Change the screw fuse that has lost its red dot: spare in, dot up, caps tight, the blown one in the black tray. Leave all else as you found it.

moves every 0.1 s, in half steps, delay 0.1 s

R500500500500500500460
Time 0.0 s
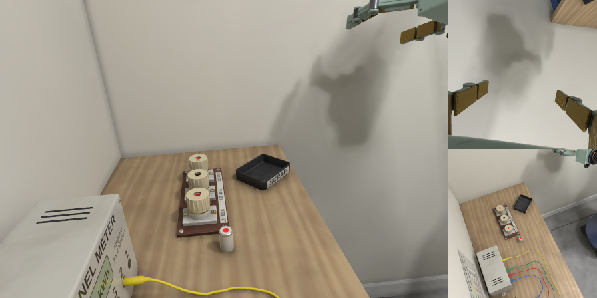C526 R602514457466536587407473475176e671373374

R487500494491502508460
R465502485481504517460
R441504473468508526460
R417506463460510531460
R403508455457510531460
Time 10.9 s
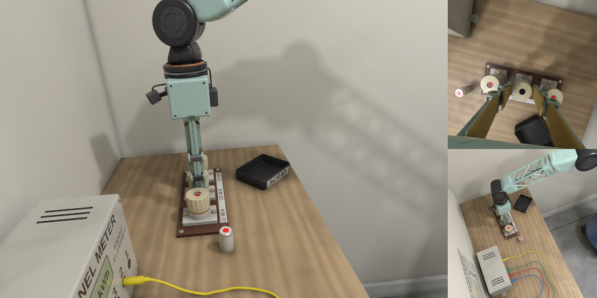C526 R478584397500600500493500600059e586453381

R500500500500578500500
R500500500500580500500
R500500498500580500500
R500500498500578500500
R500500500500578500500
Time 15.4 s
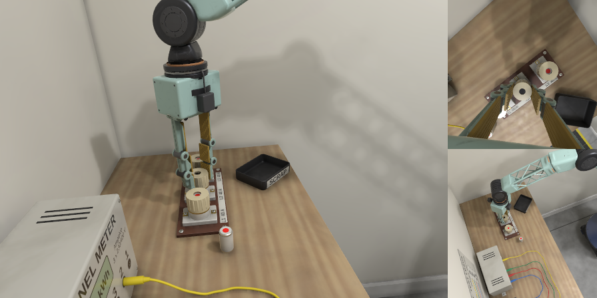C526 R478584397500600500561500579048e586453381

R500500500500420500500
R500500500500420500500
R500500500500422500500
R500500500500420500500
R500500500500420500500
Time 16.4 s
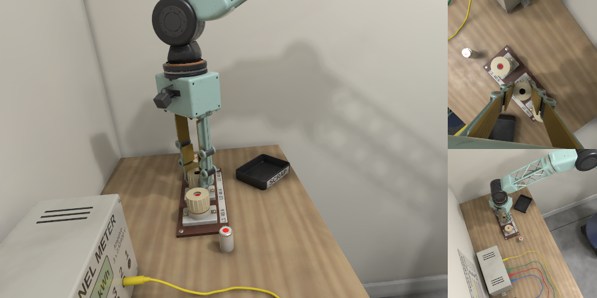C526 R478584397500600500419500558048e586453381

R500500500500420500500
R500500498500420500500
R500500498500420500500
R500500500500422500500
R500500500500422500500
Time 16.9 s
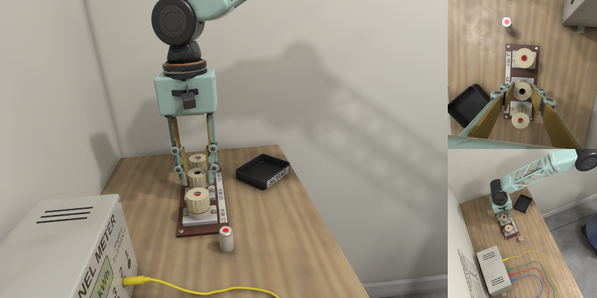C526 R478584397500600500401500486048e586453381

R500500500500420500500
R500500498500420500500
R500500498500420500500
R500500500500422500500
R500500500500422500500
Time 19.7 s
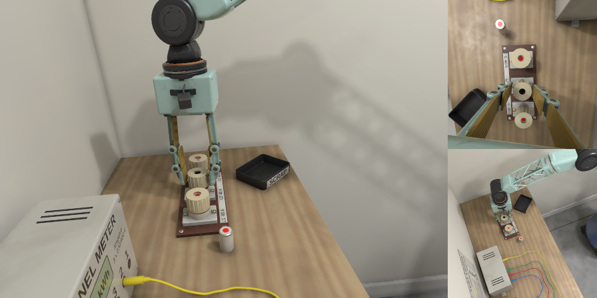C526 R478583397500600500402500518059e586453381

R500500500500578500500
R500500500500578500500
R500500500500580500500
R500500500500580500500
R500500500500578500500
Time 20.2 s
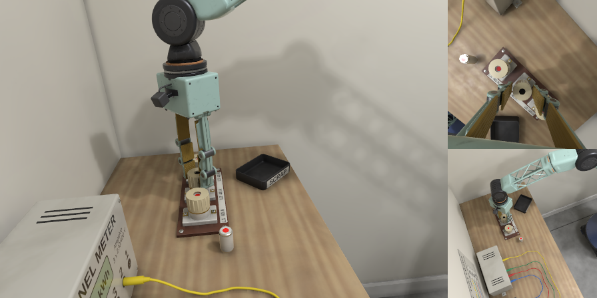C526 R478583397500600500442500581059e586453381

R500500500500578500500
R500500498500580500500
R500500498500580500500
R500502500500578500500
R500500502500578500500
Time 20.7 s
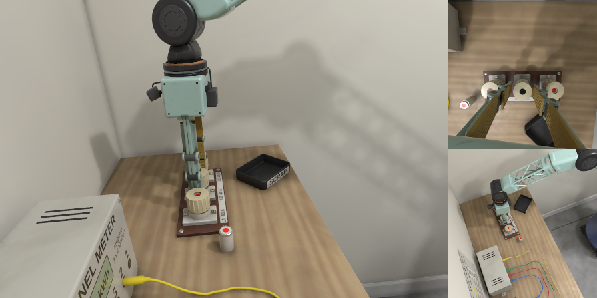C526 R478583397500600500515500599059e586453380

R500500500500580500500
R500500500500580500500
R500500500500578500500
R500500500500578500500
R500500500500578500500
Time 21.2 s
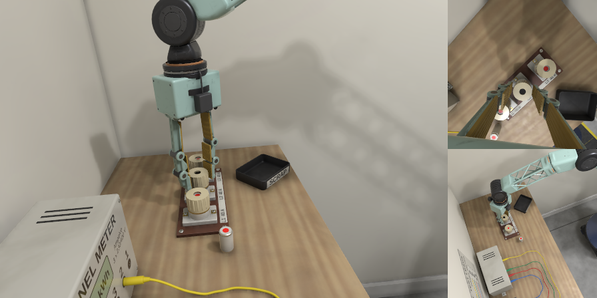C526 R478584397500600500579500562059e586453380

R500500500500580500500
R500500500500580500500
R500500500500578500500
R500502500500578500500
R500500500500580500500
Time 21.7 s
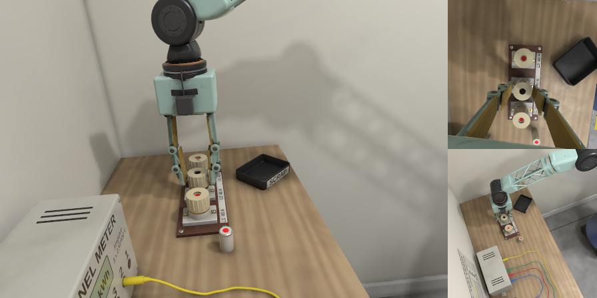C526 R478584397500600500598500483059e586453380

R500498500500580500500
R500500500500578500500
R500502500500578500500
R500500500500578502500
R500498500500580502500
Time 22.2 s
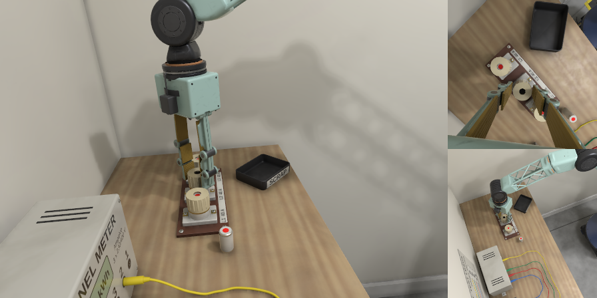C526 R478584397501600500565500424059e586453380

R502498500500580500500
R500502500500558500500
R500502500500524500500
hold
R500500500500500500476
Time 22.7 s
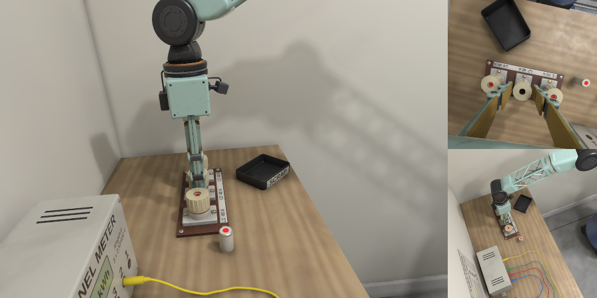C526 R478584397500600500513500401059e586453380

hold
hold
hold
hold
hold
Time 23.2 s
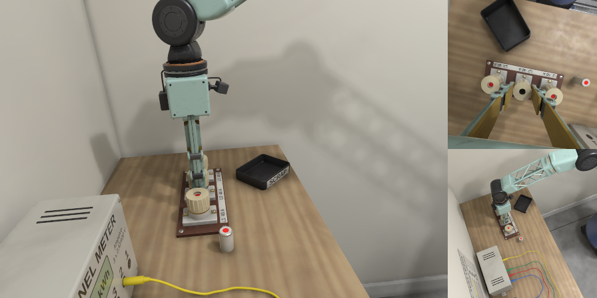C526 R478584397500600500513500401048e586453380

hold
R500500500500478500500
R500500500500446500500
R500500500500426500500
R500500500500420500500
R500500500500420500500
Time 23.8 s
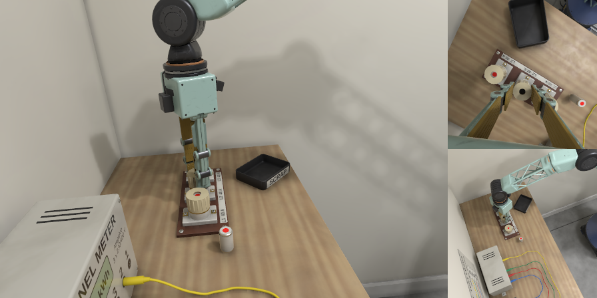C526 R478584397500600500553500415048e586453380

R500500500500420500500
R500500500500420500500
R500500500500420500500
R500500500500422500500
R500500500500422500500
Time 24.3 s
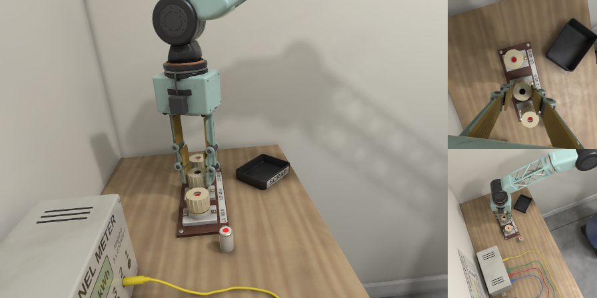C526 R478583397500600500599500483048e586453381

R500500500500420500500
R500500498500420500500
R500500498500422500500
R500500500500422500500
R500500500500420500500
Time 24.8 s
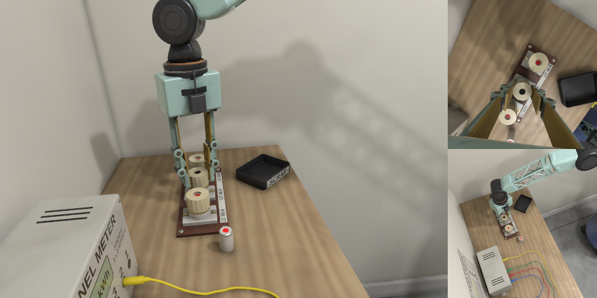C526 R478583397500600500587500549048e586453381

R500500500500420500500
R500500500500420500500
R500500500500420500500
R500500498500422500500
R500500498500422500500
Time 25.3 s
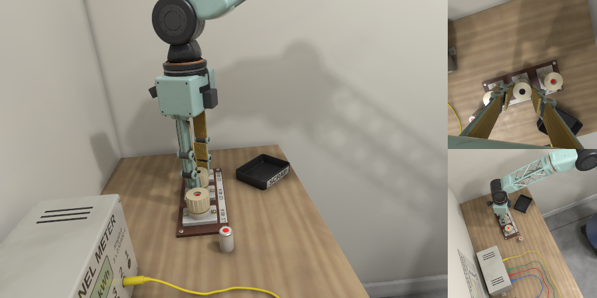C526 R478583397500600500528500596048e586453381

R500500500500420500500
R500500500500420500500
R500500500500420500500
R500500500500420500500
R500500500500422500500
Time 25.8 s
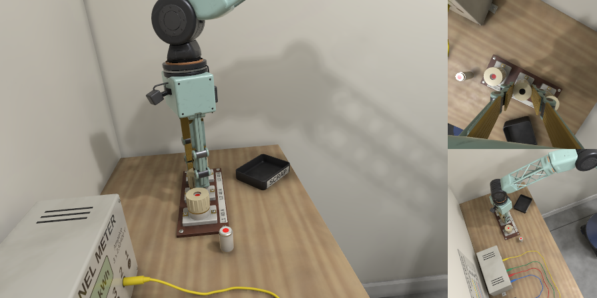C526 R478583397500600500454500589048e586453381

R500500500500422500500
R500500500500420500500
R500500500500420500500
R500500500500422500500
R500500500500422500500
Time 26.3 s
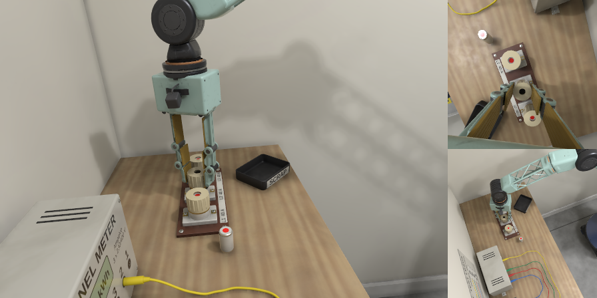C526 R478583397500600500403500525048e586453380

R500500500500420500500
R500500500500420500500
R500500500500420500500
R500500500500420500500
R500500500500422500500
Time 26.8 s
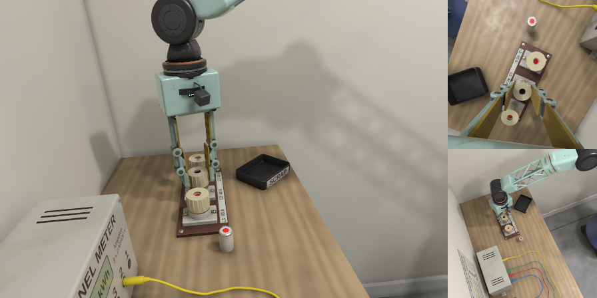C526 R478583397500600500409500458048e586453380

R500500500500422500500
R500500500500420500500
R500500500500422500500
R500500500500448500500
R500500500500480500500
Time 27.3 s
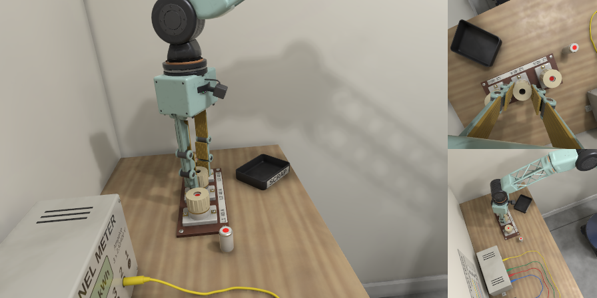C526 R478583397500600500461500408048e586453380

hold
hold
R500500500500500500511
hold
hold
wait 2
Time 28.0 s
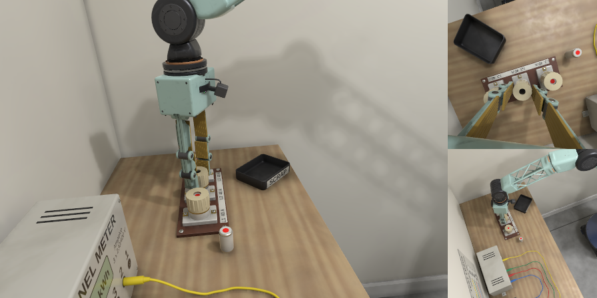C526 R478583397500600500465500406059e586453380

hold
R500500500500514500500
R500500500500544500500
R500500500500570500500
R500500500500578500500
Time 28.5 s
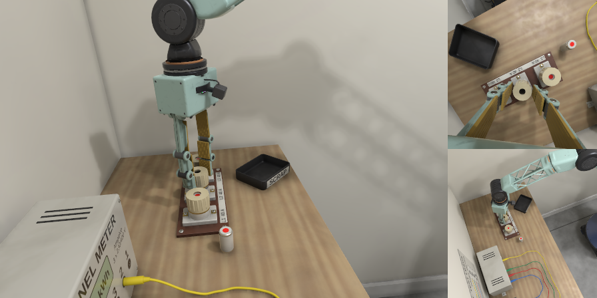C526 R478583397500600500438500421059e586453380

R500500500500580500500
R500500500500580500500
R500500500500580500500
R500500500500580500500
R500500500500578500500
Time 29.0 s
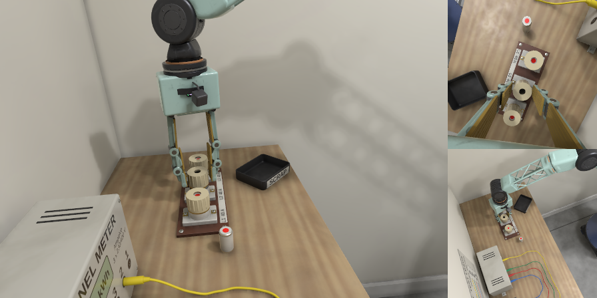C526 R478583397500600500402500479059e586453380

R500500500500578500500
R500500500500580500500
R500500500500580500500
R500500500500578500500
R500500500500578500500
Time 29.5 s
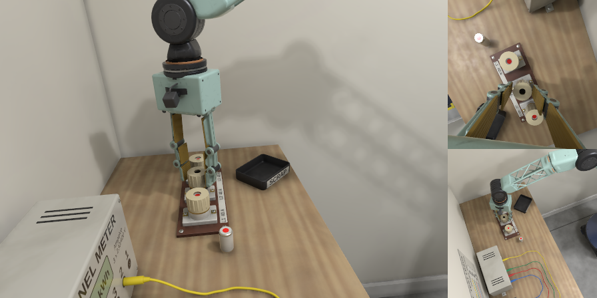C526 R478583397500600500419500559059e586453380

R500500500500580500500
R500500500500580500500
R500500500500578500500
R500500500500578500500
R500500500500580500500
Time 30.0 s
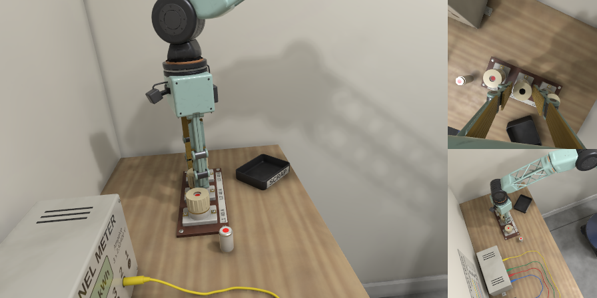C526 R478583397500600500475500597059e586453380

R500500500500578500500
R500500500500578500500
R500500500500580500500
R500500500500580500500
R500500500500578500500
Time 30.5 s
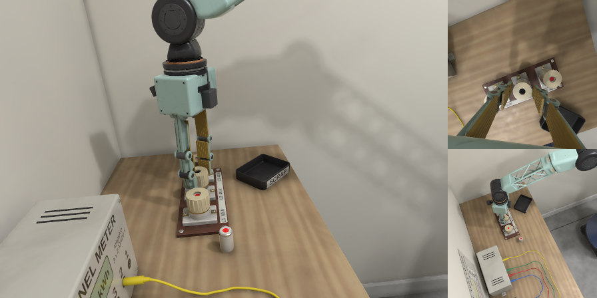C526 R478583397500600500549500587059e586453380

R500500498500578500500
R500500498500580500500
R500500500500580500500
R500500502500578500500
R500500500500578500500
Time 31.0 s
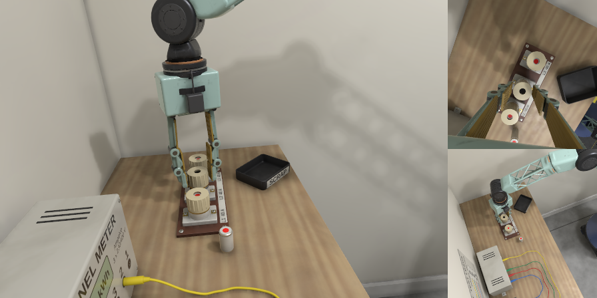C526 R478583397500600500596500529059e586453380

R500500500500580500500
R500500500500580500500
R500500500500578500500
R500500500500578500500
R500500500500580500500
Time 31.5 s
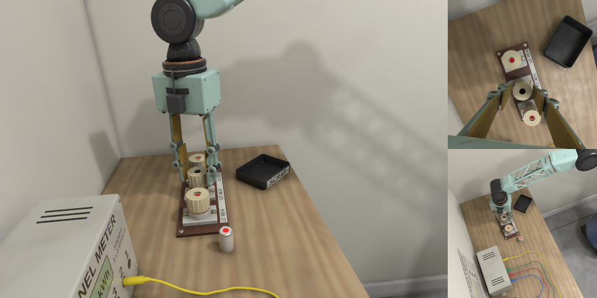C526 R478583397500600500589500455059e586453380

R500500500500580500500
R500500500500578500500
R500500500500578500500
R500500500500580500500
R500500500500562500500
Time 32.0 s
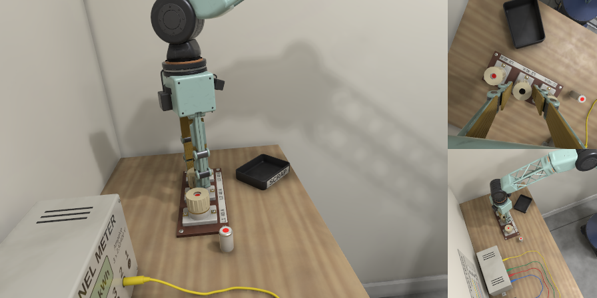C526 R478583397500600500526500403059e586453380

R500500500500528500500
hold
hold
R500500500500498500476
hold
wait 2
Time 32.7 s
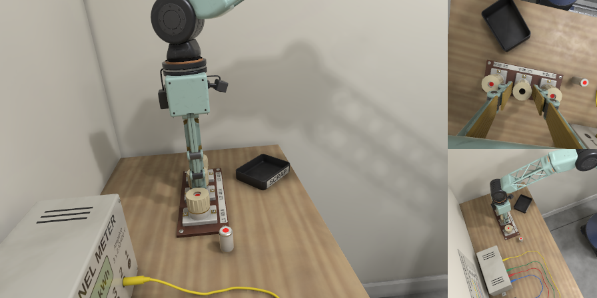C526 R478583397500600500514500401056e586453381

hold
hold
R500500500500482500500
R500500500500450500500
R500500500500428500500
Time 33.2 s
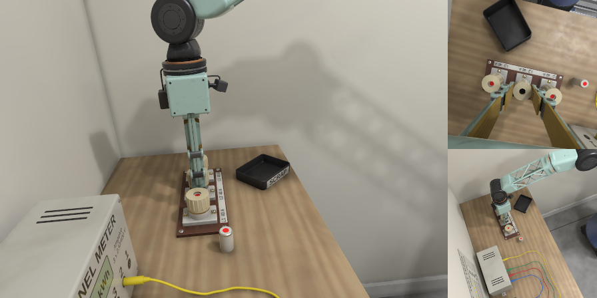C526 R478583397500600500519500402048e586453381

R500500500500420502500
R500500500500420500500
R500500500500420500500
R500500500500420500500
R500500500500420500500
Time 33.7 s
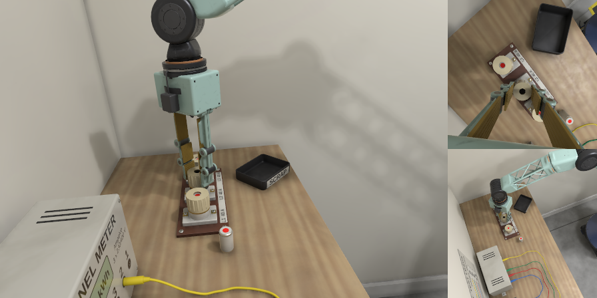C526 R478583397500600500580500440048e586453381

R500500500500420500500
R500498500500420500500
R500498500500420500500
R500498500500420500500
R500498500500420500500
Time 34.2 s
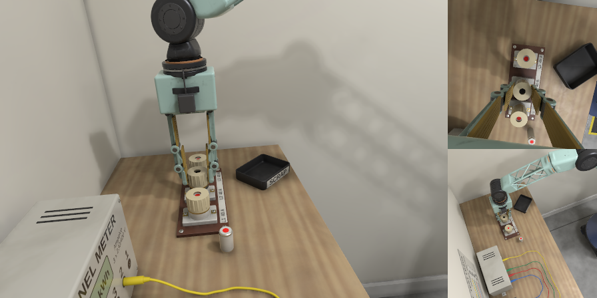C526 R478583397500600500599500513048e586453380

R500498500500420500500
R500498500500420500500
R500498500500422500500
R500498500500422500500
R500498500500420500500
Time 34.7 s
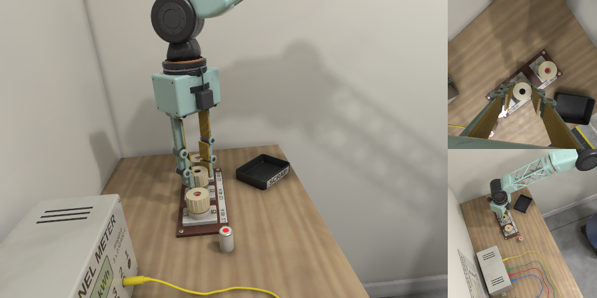C526 R478582397500600500562500578048e586453380

R500498500500420500500
R500498500500420500500
R500498500500420500500
R500498500500420500500
R500498500500420500500
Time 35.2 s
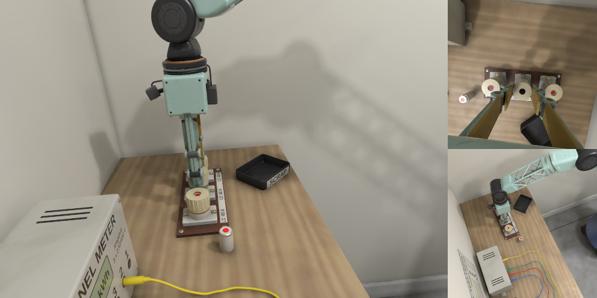C526 R478582397500600500483500598048e586452380

R500496500500420500500
R500496500500420500500
R500496500500420500500
R500496500500420500500
R500496500500420500500
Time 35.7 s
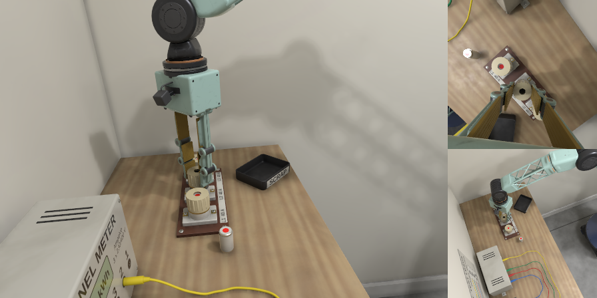C526 R478582397500600500424500564048e586452380

R500496500500424500500
R500496500500452500500
R500496500
R500494500500498500500
hold
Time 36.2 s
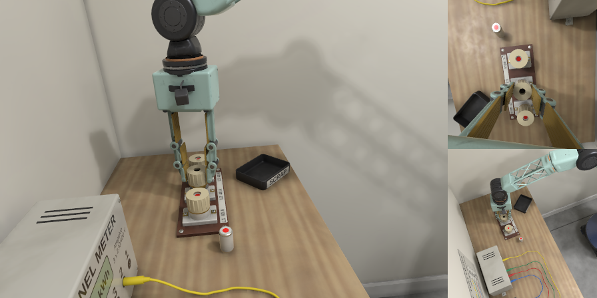C526 R478581397500600500402500518048e587451380

hold
hold
R500494500500508500500
R500486500500518500500
R502474500500526500500
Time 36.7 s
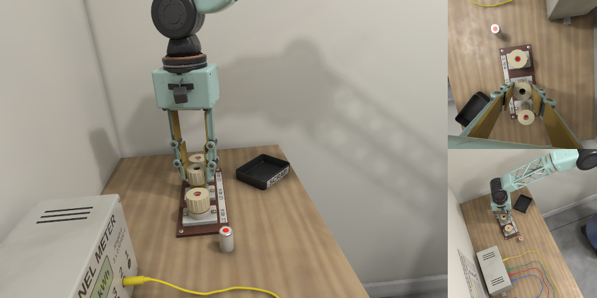C526 R478580397500600500403500524048e587451380

R504468499500534498500
R519472495500538498500
R539486490500538500500
R562500484500536500500
R576508479500536500500
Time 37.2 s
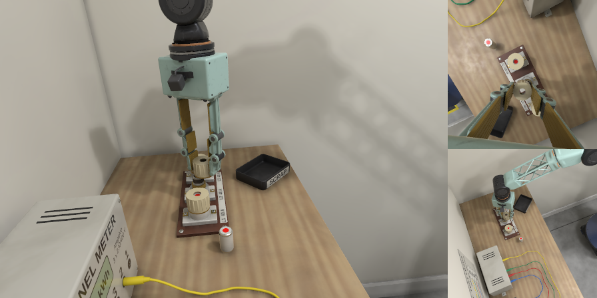C526 R484575396499600500415499553048e590444379

R581522477500538498500
R582532478499538496500
R570548482499536494500
R556554485497536494500
R531550491497538496500
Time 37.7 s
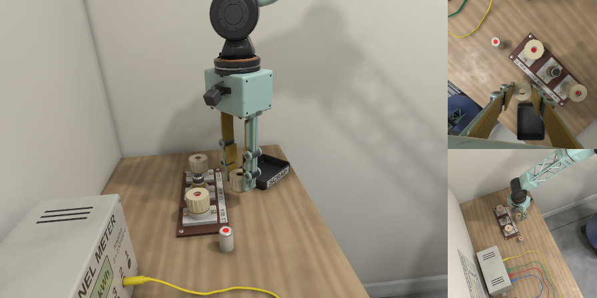C526 R506585390499600500442499581048e600429377

R514540498500536498500
R504530499500530498500
R502524500500524500500
R500514500500514500500
R500506500
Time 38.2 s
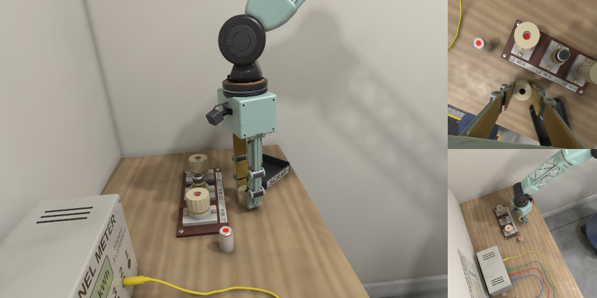C526 R508593390500600500464500593048e597432377

hold
hold
R500500500500500500514
hold
hold
hold
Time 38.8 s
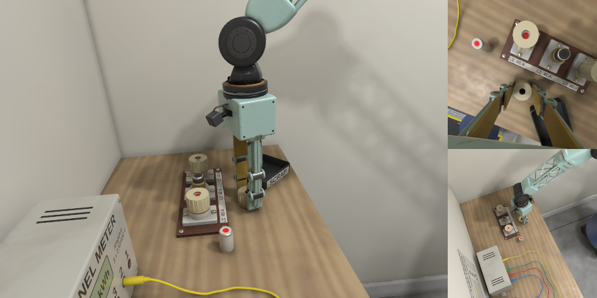C526 R508594390500600500465500594057e597433377

R500496500
R500488500
R500474500
R500462500
R498460500501502506488
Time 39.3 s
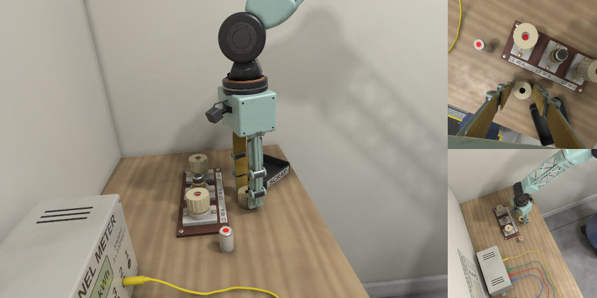C526 R508591390500600500465500594062e598431377

R494470501502508514500
R488476502502514522500
R483480505503516528500
R475480508501518530500
R467482509501518532500
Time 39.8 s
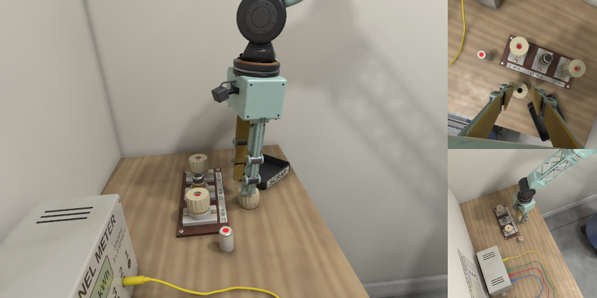C526 R506583390485599502474494596050e606421376

R461484510499518533500
R461486510499516533500
R460488513497516533500
R457490511498516535500
R460492513498516535500
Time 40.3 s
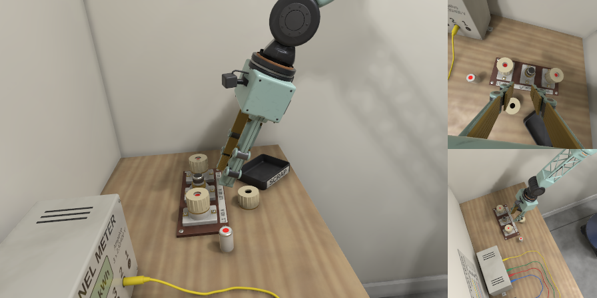C526 R495579393458590506493490599050e610415376

R463496508496516535500
R467498509493516534500
R471498509493514534500
R475498508495512531500
R481502505496508527500
